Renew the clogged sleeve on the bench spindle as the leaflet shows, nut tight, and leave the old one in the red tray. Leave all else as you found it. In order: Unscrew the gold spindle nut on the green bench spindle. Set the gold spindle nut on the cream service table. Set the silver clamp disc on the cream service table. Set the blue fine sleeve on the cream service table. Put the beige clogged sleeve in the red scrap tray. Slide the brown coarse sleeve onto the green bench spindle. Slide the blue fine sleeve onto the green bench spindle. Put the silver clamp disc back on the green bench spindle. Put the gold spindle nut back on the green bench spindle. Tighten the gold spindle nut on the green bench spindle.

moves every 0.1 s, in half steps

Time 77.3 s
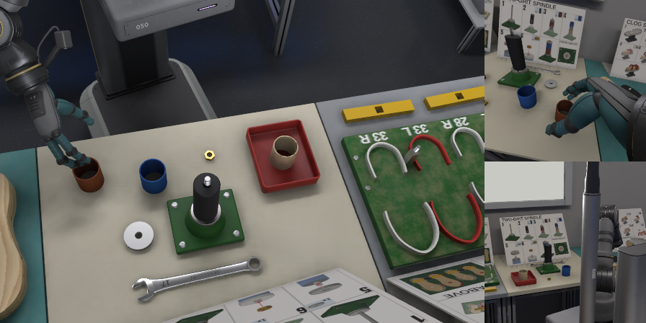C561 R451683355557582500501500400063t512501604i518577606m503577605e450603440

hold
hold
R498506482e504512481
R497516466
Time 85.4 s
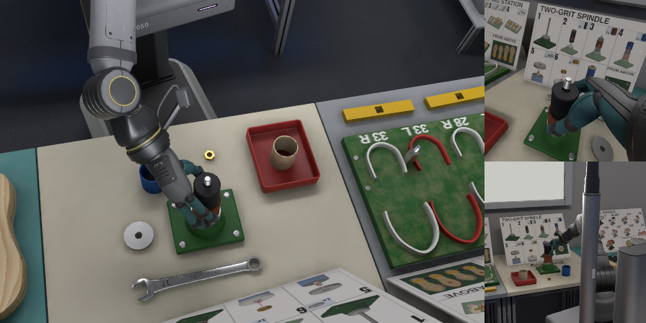C561 R502677329556582511519500402063t512502605i518578606m503578606e466616424

R500424500
R498424500
R493428506
R485436516
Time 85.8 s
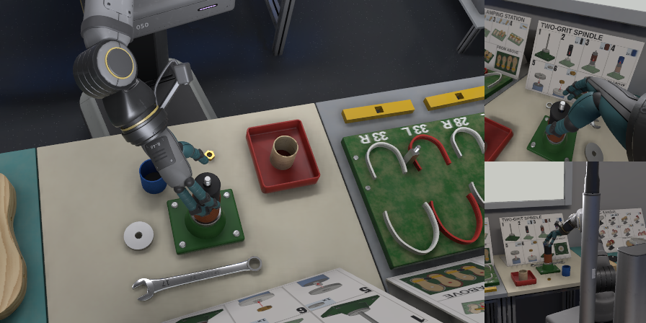C561 R502664330556582511519500402064t512501605i518578606m503578606e466613427

R468454533
R450478552500498500500e487458544
R436512565
R431540570502496500500
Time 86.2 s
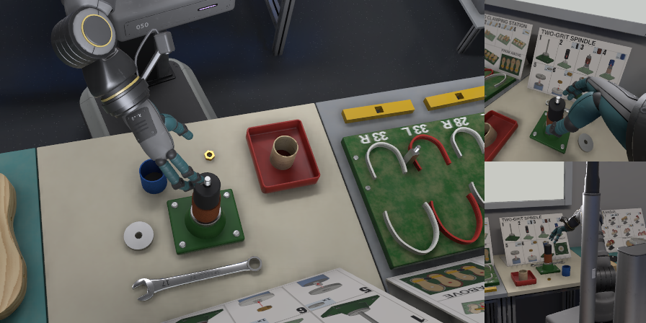C561 R494659337556582511519499402064t512501605i518578606m503578606e464606434

R433568568502496500500
R438586564
R443592559500496500500
R448590554
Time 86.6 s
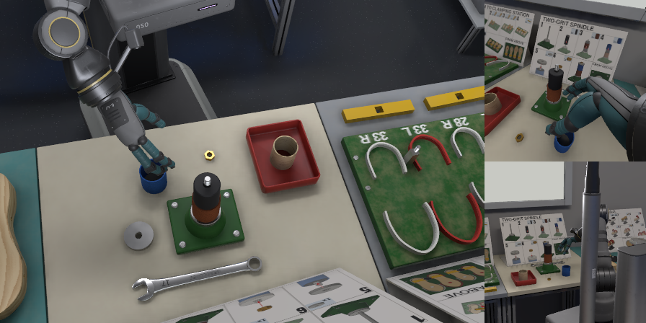C561 R483672349556582512521500402064t512501605i518578606m503578606e459603439

R456572544
R468554533502498502500
R481530518
hold
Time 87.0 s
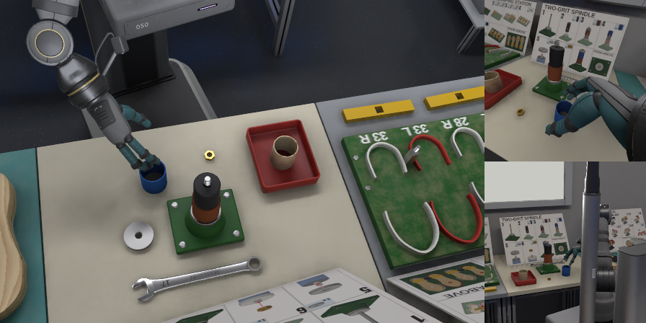C561 R477683356556582513522500403064t512501605i518578606m503578606e457603438

R498504500
hold
hold
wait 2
R503506483
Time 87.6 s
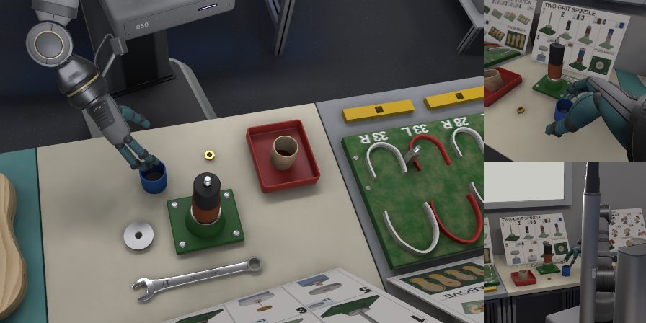C561 R477684356556582513522500403064t512501605i518578606m503578606e456603438

R505514466
R508526453
R509532455t500501500i500498500m500498500
R507538468t500503500i500496500m500496500
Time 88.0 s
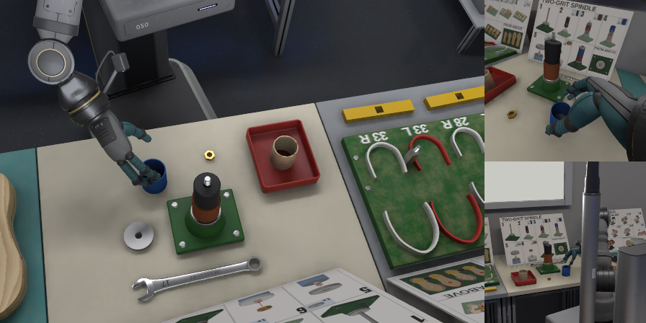C561 R478687349556582514523501403063t512501605i518577606m503577606e456608432

R504542483498500498500m500496500
R503542493t500503500i500496500m500495500
R500538498t500503500i500496500m500495500
R500526500t500503500i500496500m500495500
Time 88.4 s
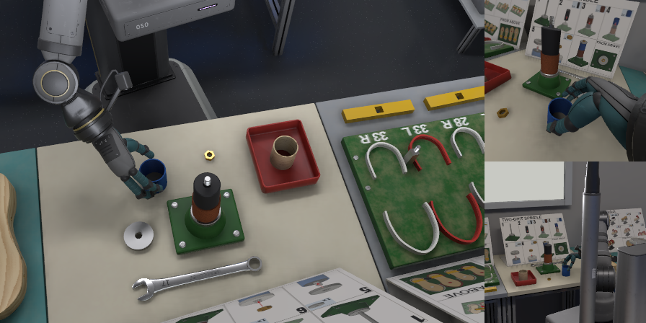C561 R478695347556582513523500403054t512505605i518572606m503571606e455612428

R500512500t500503500i500496500m500495500
Rt500503500i500496500m500494500
Rt500503500i500495500m500494500
Rt500504500i500495500m500494500
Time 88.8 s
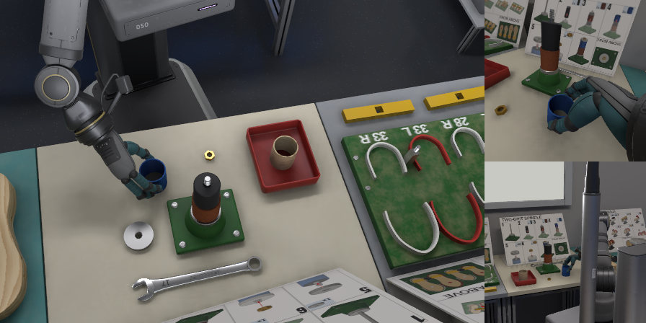C561 R478696347556582513523500403045t512508605i518567606m503565606e455613427

Ri500495500m500494500
R500500500t500499500i500494500m500499500
Ri500494500m500500499
Rt500502500i500498500m500497499
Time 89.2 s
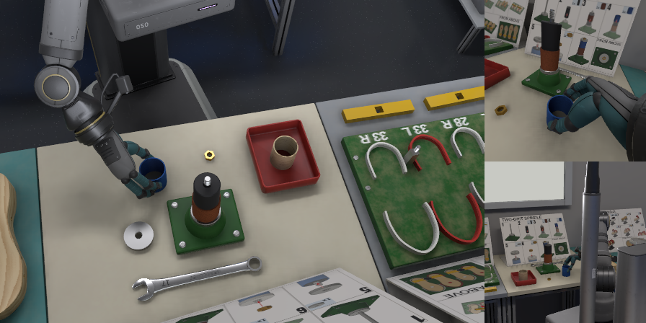C561 R478696347556582513523499403043t512507605i518561606m503563606e455613427

Rt501510499i499497499m500495499
Rt501515498i499494498m500494498
R500496500t501516498i499492498
R500480500t500516498i500491498m501493498
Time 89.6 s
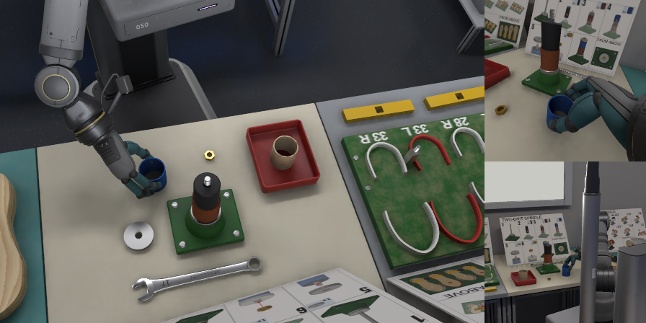C561 R478696347556582513523500403039t513509604i517561605m503561605e455613427

R500458500
R503436497
R507422492
R517410484
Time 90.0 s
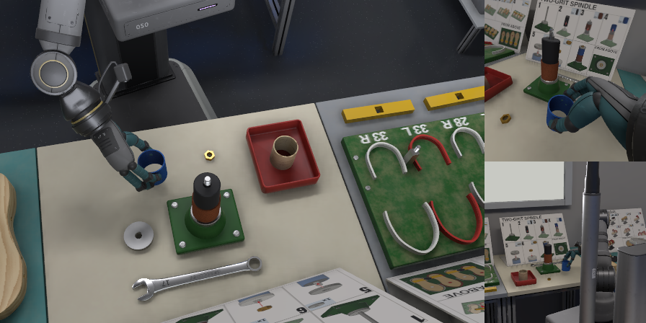C561 R479687347556582513523499403039t513509604i518561605m504561605e456609431

R528402478502502500500
R539394471
R540390469500504500500
R542390466
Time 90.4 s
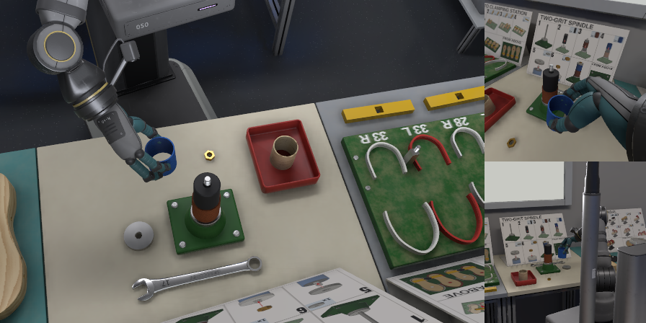C561 R484669342556582513522500402039t513509604i518561605m504561605e460606434

R542392466500504500500
R544404466
R548422465
R555450460500502500500
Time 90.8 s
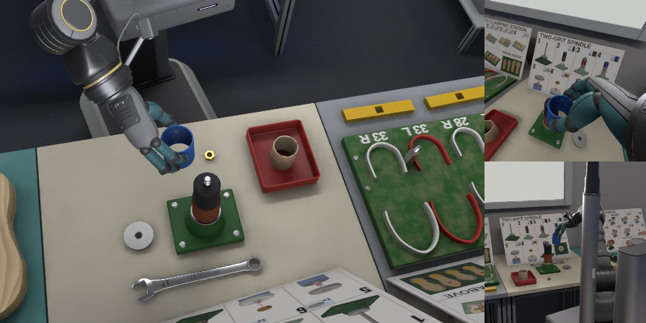C561 R492651336556582512520501402039t513509604i518561605m504561605e463606434

R558476455
R549504461
R535524472
R517536486
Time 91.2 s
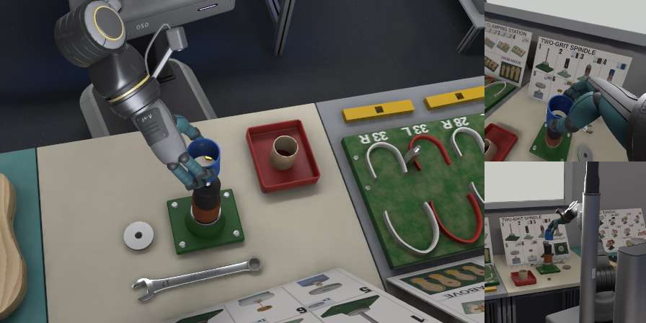C561 R501650330556582512519501402039t513509604i518561605m504561605e467612428

R507540494
R500528498
R498514500
hold
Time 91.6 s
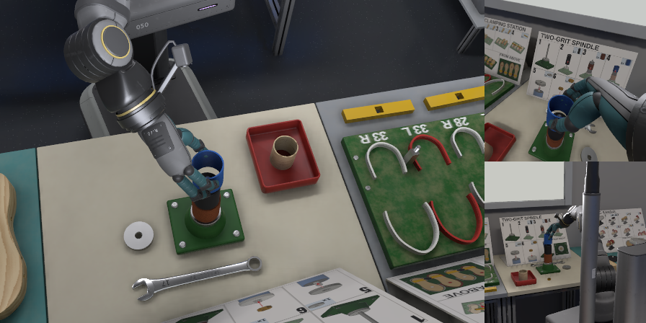C561 R502655329556582511519500402039t513509604i518561605m504561605e467613427

hold
hold
R502510498
R501520496
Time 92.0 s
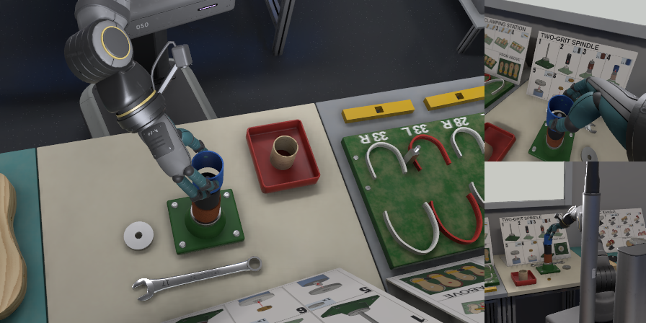C561 R502656329556582511519500402039t513509604i518561605m504561605e467613427

R501534496
R499540496
R500552498t502515498m500492498
R500558500
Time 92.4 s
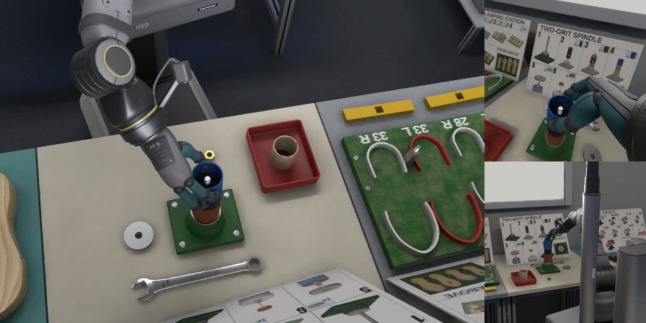C561 R502664328556582511519500402039t513509604i518561605m504561605e467614425

R500550502
R500538502
R500520500e508504498
hold
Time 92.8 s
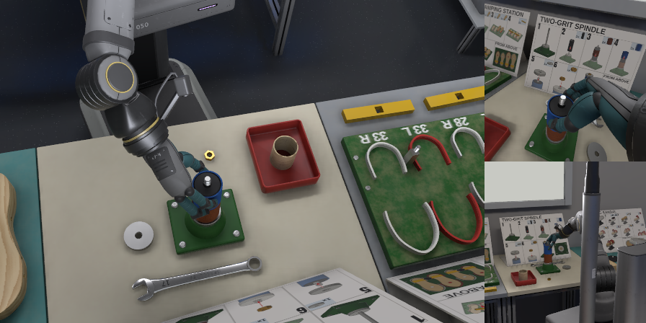C561 R502670328556582511519500402039t514509604i518561605m503561605e466616424

hold
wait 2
Rt500508499i500496499m500496499
Rt500501500i500499500m500499500
Rt500499500i500501500m500501500
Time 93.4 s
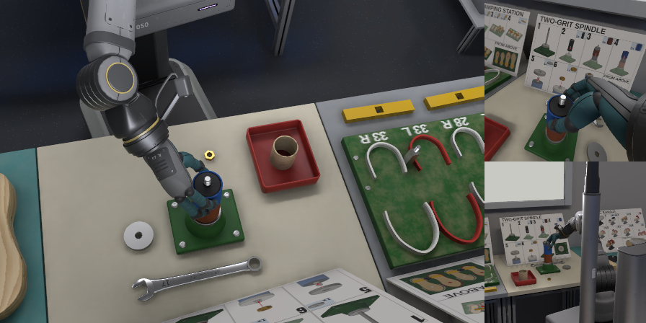C561 R502670328556582511519500402040t513508604i518561605m503561605e467616424

Rt500499500i500502500m500502500
Rt500499500i500502500m500502500
Rt500498500i500503500m500503500
Rt500493500i500511500m500511500
Rt500495500
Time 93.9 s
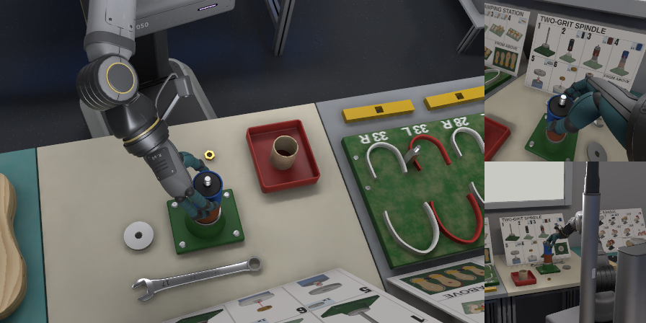C561 R502670328556582511519500402050t513504604i518567605m503567606e467616424

Rt500499500i499507500
Rt499502500
R500488500t499498500i500505500m500505500
R500470500i500505500
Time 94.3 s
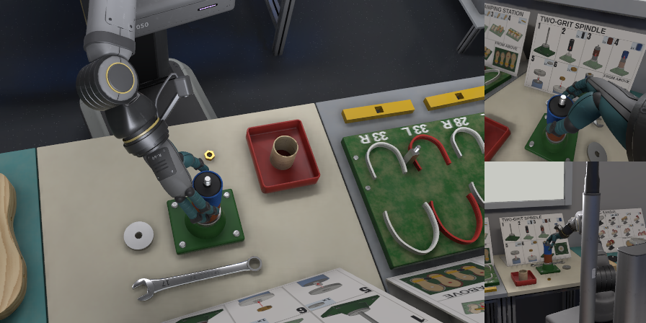C561 R502670328556582511519500402060t513502604i518575605m503575605e467616424

R498452500
R496444501t500499500
R494450499498500502500
R487470499497496507500
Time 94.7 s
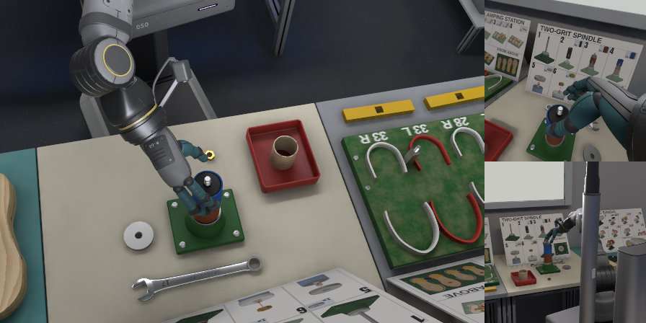C561 R502661328556582511519500402066t512500604i518578605m503578605e467614426

R479498496495492513500
R468528495494488520500
R458548495491484524500
R448562495488480529500
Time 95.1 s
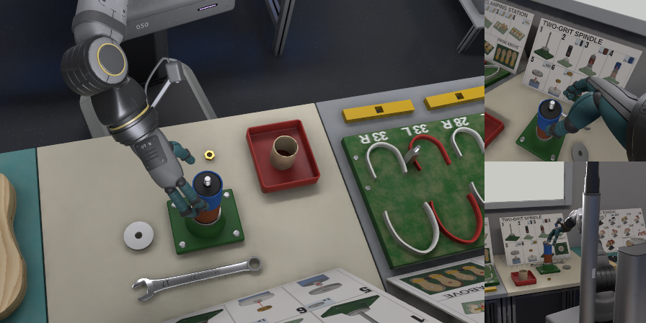C561 R497664328546588511525499403066t512500604i518578605m503578605e467615425

R443570494487478534500
R441574494485478534500
R441574494487478534500
R441574494487478534500
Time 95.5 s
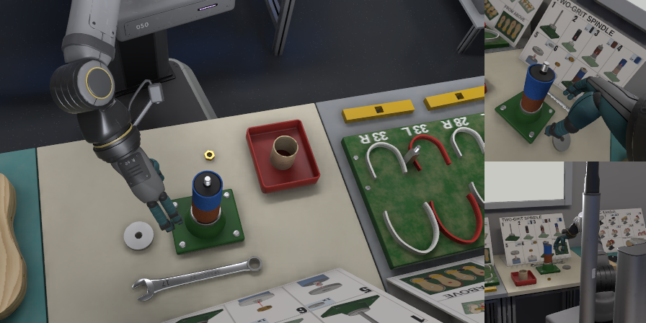C561 R486677326527596508539497408066t512500604i518578605m503578605e465618422

R443572494487478534500
R446570495487480534500
R452560496488482529500
R465548497492486522500
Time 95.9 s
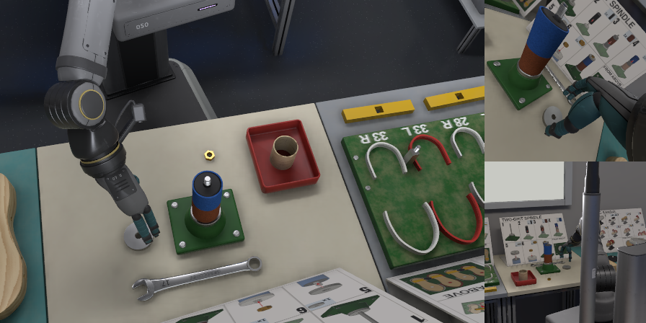C561 R475690325506600502550499414066t512500604i518578605m503578605e463621420

R475530499495492513500
R487516499497496507500
hold
hold
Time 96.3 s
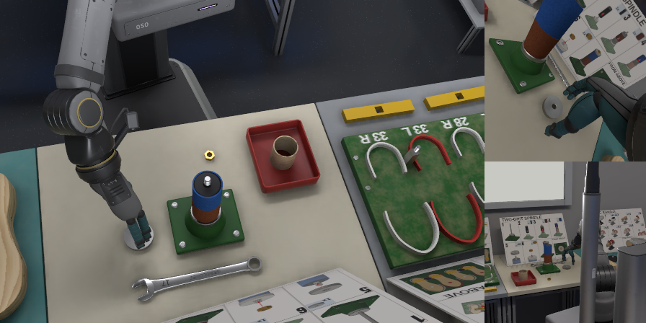C561 R472694325500600500554500416066t512500604i518578605m503578605e463622419

R500498500
hold
R503506495t500503500i500499500
R511520485t500506501i500497501m500499500
R516532480t500503500i500498500m500498500
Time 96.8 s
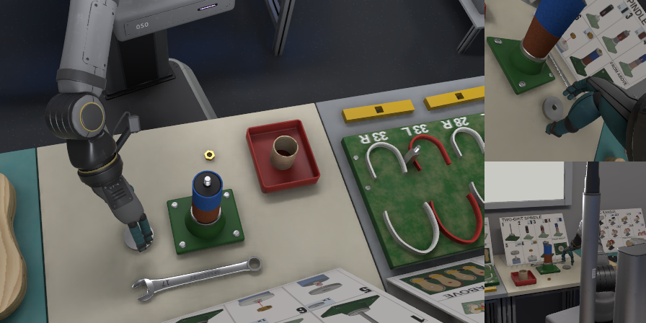C561 R473696323500600500554500416061t513503605i518577606m503578605e463624418

R514536481t500502500m500499500
R510532488t500506500i500497500m500498500
R503530495t500504500m500495500
R502522498t500504500i500496500
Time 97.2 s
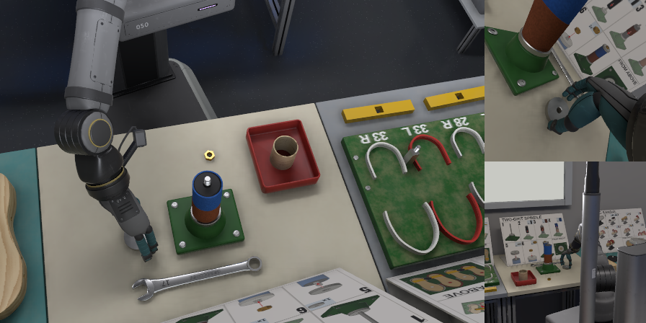C561 R475702321500600500554500416054t513508605i518574606m503574605e463629415

R500514500t500504500m500495500
Ri500497500m500495500
Rt500499500i500496500m500495500
Rm500495500
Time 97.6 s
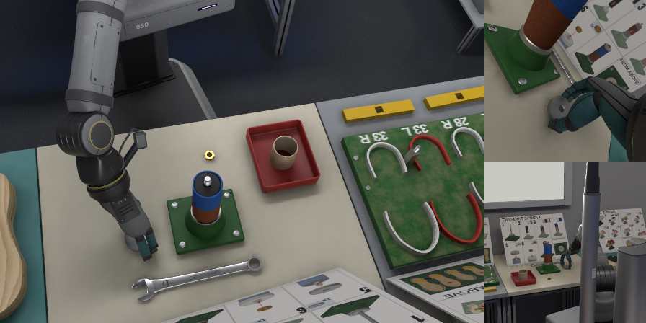C561 R475703321500600500554500416048t513509605i518570606m503569605e463629415

Ri500496500m500495500
Ri500496500m500495500
Rt500499500i500495500m500501500
Ri500495500m500502500
Ri500495500
Rt500501500i500499500m500499500
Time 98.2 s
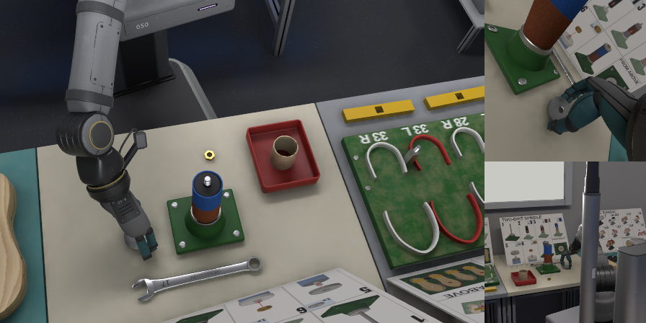C561 R475703321500600500554499416047t513507605i518566606m503568605e463629415

Rt500507499i500496499m500497499
Rt501512499i500493499m500495499
Rt501514499i500490498m500495499
hold
Rt500514498i500489498m500494499
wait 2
